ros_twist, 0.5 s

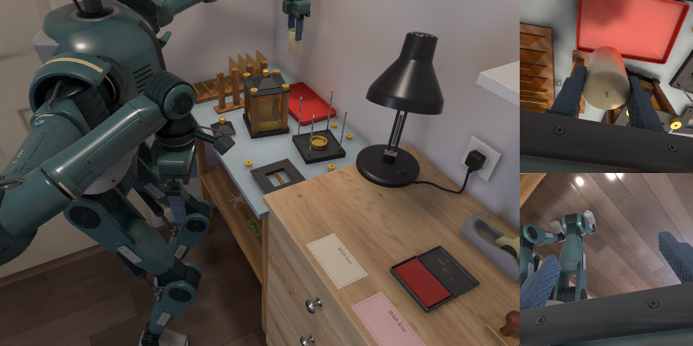R 269 -348 1075, 0 -1 -100, 0 -100 1, 110. L 493 478 1043, 0 -2 -100, 43 -90 1, 44. Base. Camera 430 -870 1597, -3 75 -67, 100 4 0

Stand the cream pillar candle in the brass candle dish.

right_twist: {linear: {x: 0.000, y: 0.000, z: 0.000}, angular: {x: 0.00, y: 0.00, z: 0.00}}
right_gripper: {position: 0.110}
left_twist: {linear: {x: 0.000, y: 0.000, z: 0.000}, angular: {x: 0.00, y: 0.00, z: 0.00}}
left_gripper: {position: 0.038}
cmd_vel: {linear: {x: 0.028, y: -0.101}, angular: {z: 0.073}}
